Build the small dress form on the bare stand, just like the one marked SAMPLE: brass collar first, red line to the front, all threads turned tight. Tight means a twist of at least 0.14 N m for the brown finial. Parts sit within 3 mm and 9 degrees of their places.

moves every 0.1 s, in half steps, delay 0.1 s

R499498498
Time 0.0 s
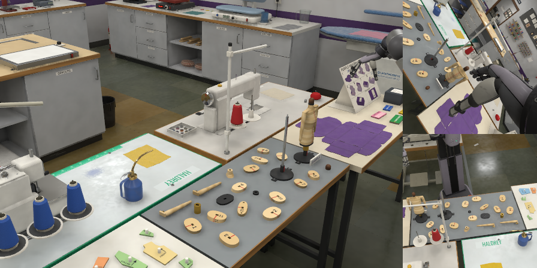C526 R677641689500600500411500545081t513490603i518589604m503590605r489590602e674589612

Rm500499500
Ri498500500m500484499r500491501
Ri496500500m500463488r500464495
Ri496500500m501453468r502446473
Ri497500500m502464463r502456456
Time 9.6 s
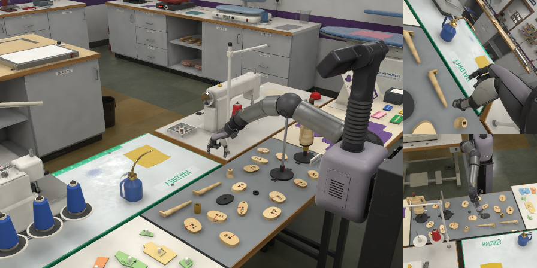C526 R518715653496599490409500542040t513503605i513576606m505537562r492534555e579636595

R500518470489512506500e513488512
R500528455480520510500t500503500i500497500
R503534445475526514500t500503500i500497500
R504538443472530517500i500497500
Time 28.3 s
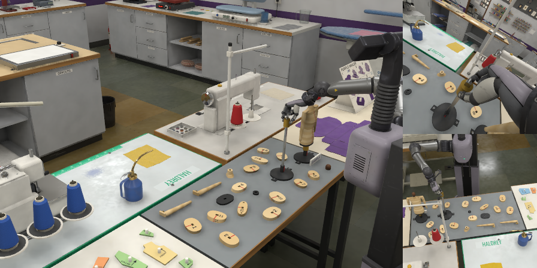C526 R597693680469591472426496567013t513522604i512556605m505538553r492537547e697641651

R500636496e476534515
R500636496
R500636496
R501634497
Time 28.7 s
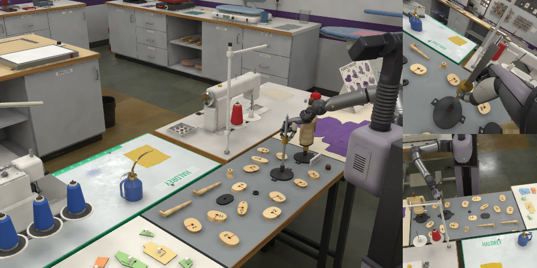C526 R596712680469591472426496567012t513522604i512556605m505538553r492537547e694645653

R501626497
R501612497
R500588496
R500562496t500515496i503484495
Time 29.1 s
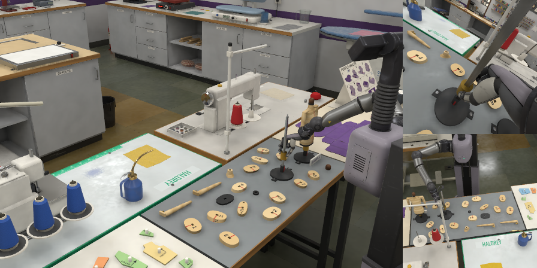C526 R597732680469591472426496567012t513522604i512556605m505538553r492537547e688652656

R501538497t500505499i501494499
R501520497t500499500i500501500
Rt500497500i500501500
Rt500496500i500502500
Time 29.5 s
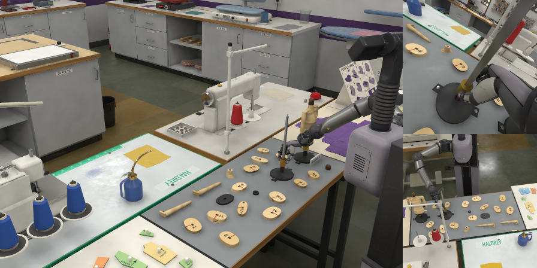C526 R597738680469591472426496567015t513521604i512559606m505538553r492537547e685656657

Rt500496500i500503500
Rt500492500i500509500m500499504r500498504
Ri500507500m500500505r500497505
Ri500504500m500500505r500498506
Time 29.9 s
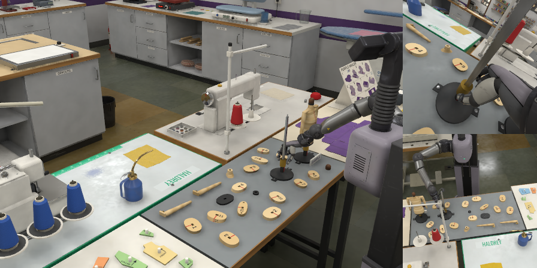C526 R597738680469591472426496567025t513514604i512566606m505537556r492535550e684656657

Rm500500505r500499505
Rt499500500m500499504
R502496499t499497500i500503500m500499503
R515482501t500488500i501512500m500500502r500500501
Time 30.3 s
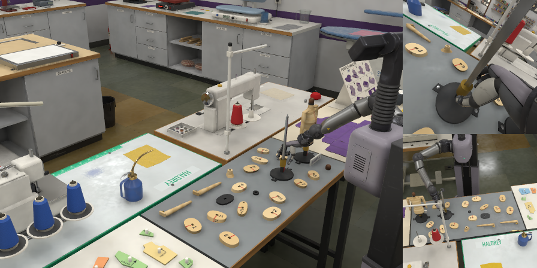C526 R597738680469591472426496567027t513512604i512567606m505537561r492534555e684656657

R534468500500502500500t500484500i501515500
R559460486498504501500
R574462470
R568474453496502501500t500498500
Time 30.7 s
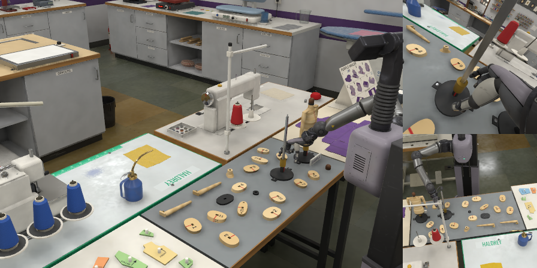C526 R603734680469591472427496568050t513497605i513582606m505537562r492534555e690654656

R544484441496500501500
R504496432494494502500
R464502426494490502500
R426510423494488502500
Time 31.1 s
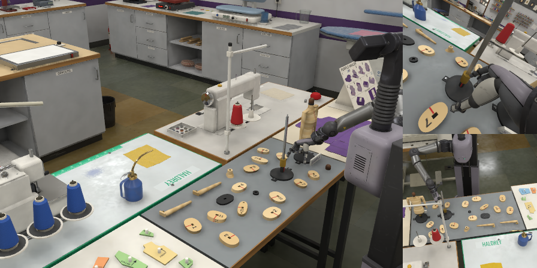C526 R608732669468590469426497567051t513496605i513582606m505537562r492534555e700654652

R398514423496488501500
R383518428498490501500
R375518434498494501500e398552519
R370518438e392554513
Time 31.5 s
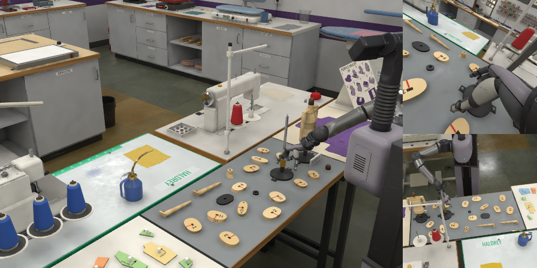C526 R594734660470589466422498563051t513496605i513582606m505537562r492534555e692659655

R366516439499500498500e384552505
R366516439499502498500e379550496
R368516438501504497500e375546487
R369518436501508497500e378544477
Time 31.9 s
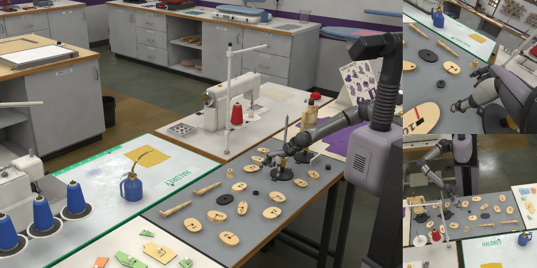C526 R571737649471589465422499563051t513496605i513582606m505537562r492534555e670668656

R371518435502510499500e377544467
R370516433502512499500e377542456
R371516431502512499500e375538445
R373514430501514497500e377534433
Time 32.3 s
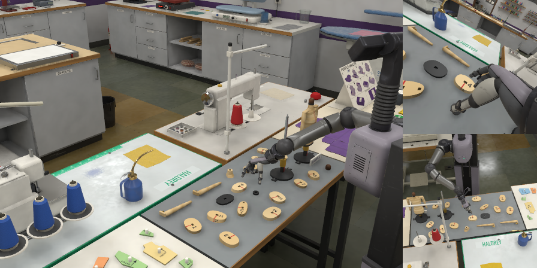C526 R550740640470590467426500567051t513496605i513582606m505537562r492534555e650674651

R380514430501514497500e384530424
R393516438501514497500
R413518449502512499500
R440520465
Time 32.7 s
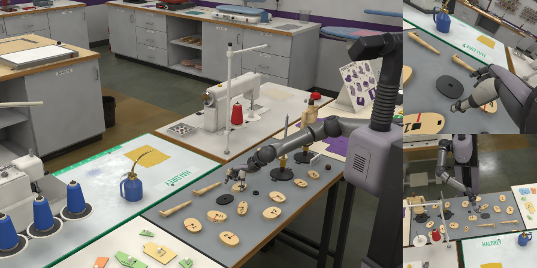C526 R534743631470590469430501571051t513496605i513582606m505537562r492534555e636678642

R461520476503506501500
R480518486
R491514493
R497508497
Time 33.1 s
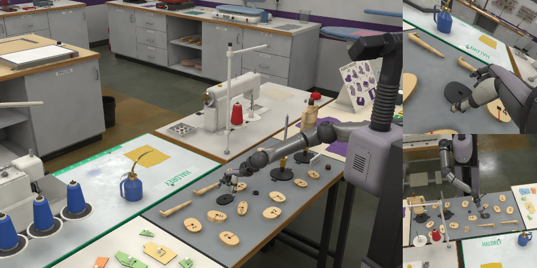C526 R527746627469590471432500574051t513496605i513582606m505537562r492534555e628681633

hold
hold
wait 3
R501516497t500502500i500499500
R502532499t500511501i500490501m500500499r500500499
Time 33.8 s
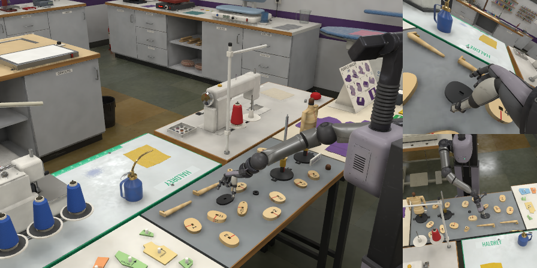C526 R527747628468591472432500574051t513496605i513582606m505537562r492534555e627681633

R501544497499502498500t500502500i500498500m500499500r500501500
R500542500t500510501i500491501m500500498r500500498
R499530498t500499499i500501499m500500501r500500501
R500518500t500501499i500499499
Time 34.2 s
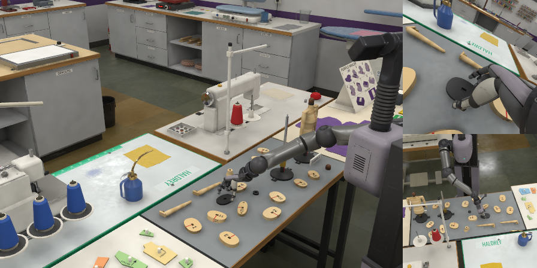C526 R527752627469591471433500574042t513502605i513577606m505536562r492534555e626684631

Rt500500499r500500501
Rt500503500i500497500
Rt500505500i500495500
hold
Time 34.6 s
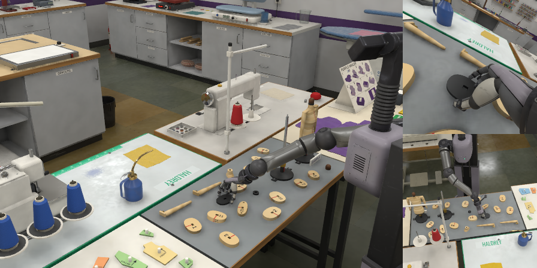C526 R527755628469591471433501574039t513504604i513575605m505537563r492534555e626685629

Rt500501500i500501500
Rt500509500i500492500m500500499r500500499
Rt501519498i501481498m500500497r500500497
Rt501526496i502473496
Rm500500497
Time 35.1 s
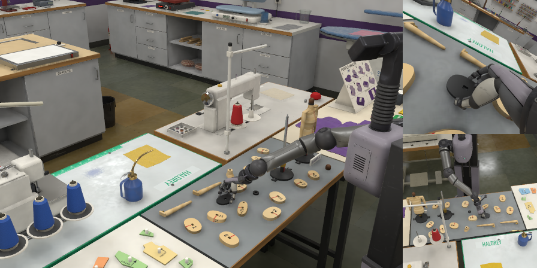C526 R527755628469591471433501574034t513508605i513571605m505537560r492534553e626685629

Rt501527495i502473495m500500497r500500498
Rr500500498
Rm500500497r500500498
hold
R502500499m500500497r500500498
hold
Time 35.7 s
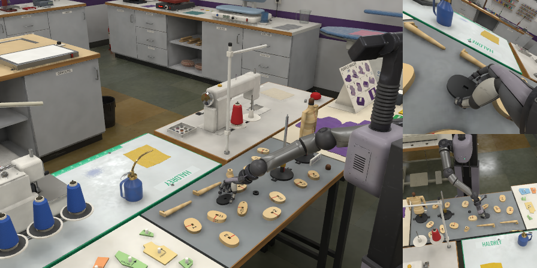C526 R527755628469591471433500574033t513508605i512571605m505537556r492534550e626685629

hold
R507476506502498499500m500501498r500501498
R513452512e520474535
R528420530502496499500e538458561
R547402544502494499500
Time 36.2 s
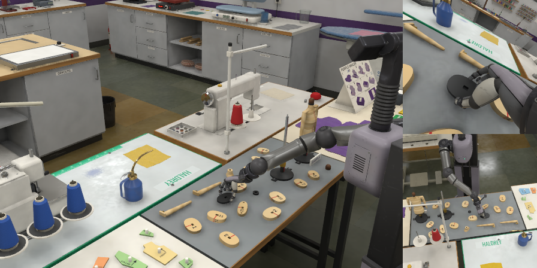C526 R528751629469591472433500574034t513508605i512571605m505538553r492535548e628682634

R562392558503492497500r500501499
R571388565503492497500
R577386567503492497500
R578384567501494497500
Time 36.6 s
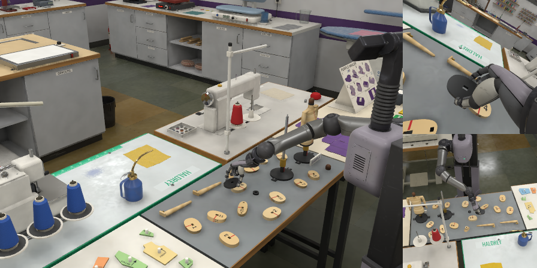C526 R536737637471592472430500572034t513508605i512571605m505538553r492536547e637674644

R580384564501494497500e592424553
R581384562501496497500
R581384562501496497500
R583384561501496497500
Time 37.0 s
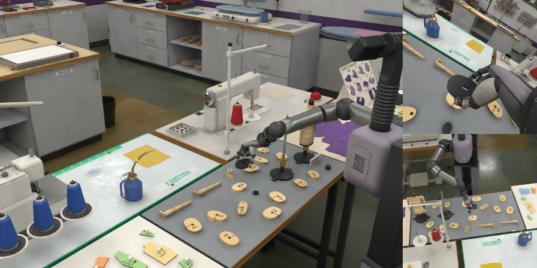C526 R549719647473592473428499570034t513508605i512571605m505538553r492536547e651662653

R582384559
R581384557501498497500e592450512
R581382557501498497500t500526495
R581382557501498497500
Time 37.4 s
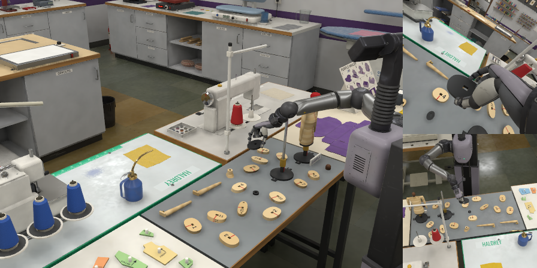C526 R563699658474593473427500569034t513508605i512571605m505538553r492536547e669650656

R583384556
R588390557
R596404562498498501500
R602422566496498501500
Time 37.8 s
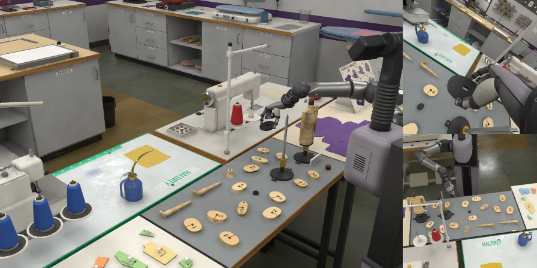C526 R577682667475593473427500568034t511508604i512571605m505538553r492536547e682645655

R601450565493498505500
R590476558493498505500
R567498543493498505500
R545510528
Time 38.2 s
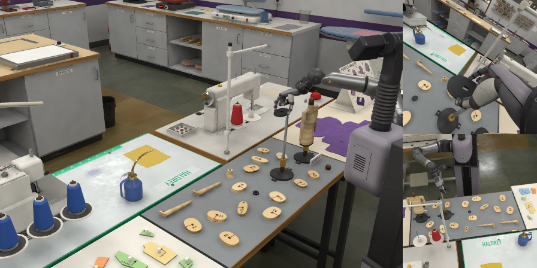C526 R590674676473592470426500567034t511508604i512571605m505538553r492536547e691646654

R525514514
R513512506
hold
hold
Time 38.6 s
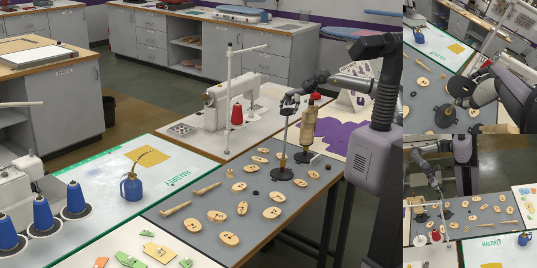C526 R596676680472591468426501567034t511508604i512571605m505538553r492536547e696648653

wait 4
R497498497
hold
hold
R499498496
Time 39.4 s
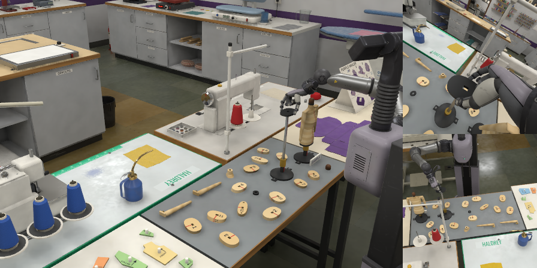C526 R596676680472591468426501567034t511508604i512571605m505538553r492536547e696648653

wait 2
Rt503526496
hold
R499500496498500501500
R499504496498502501500
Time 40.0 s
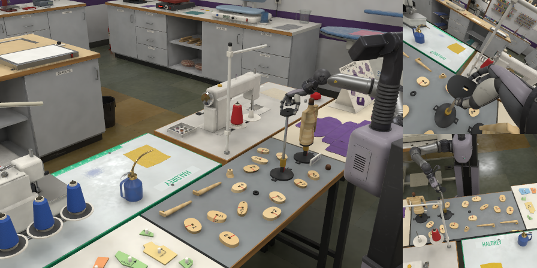C526 R596676680472591469426501567034t512508604i512571605m505538553r492536547e696648653

R498510494497504499500
R499512496
R499514496
R499514496
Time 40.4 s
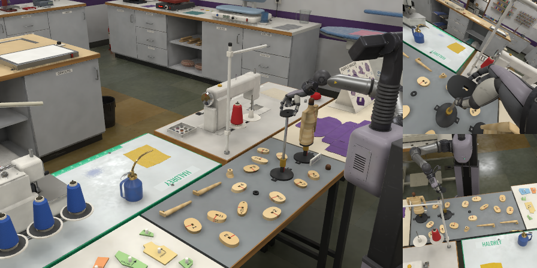C526 R596678680472591468427502568034t512508605i512571605m505538553r492536547e696648653

R499514496
R499514498
R499512498
hold
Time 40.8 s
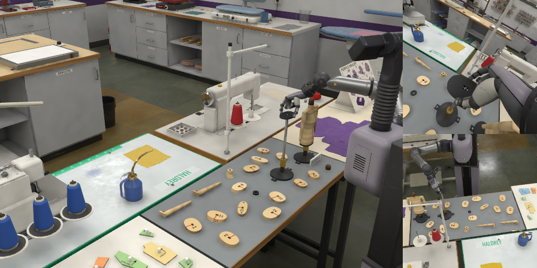C526 R596680680472590468427502568034t512508605i512571605m505538553r492536547e696649653

hold
hold
hold
R499524496
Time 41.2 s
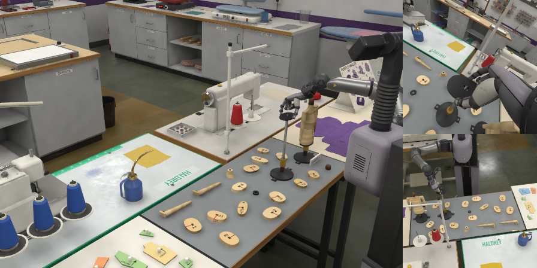C526 R596681680472590468427502568034t512508605i512571605m505538553r492536547e696649653

R499554496
R499588498
R499612498e501542504
R499628498e503552503
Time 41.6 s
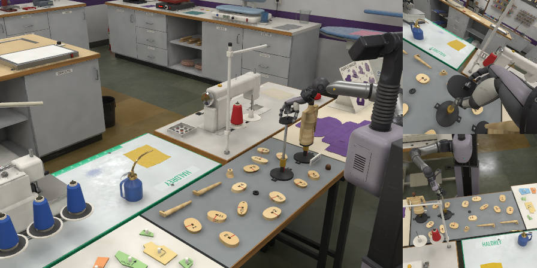C526 R596690680472590468427502568034t512508605i512571605m505538553r492536547e697653654

R499636498e498554505
R499638498e493552503
R500636496e486550503
R500630496e484542504
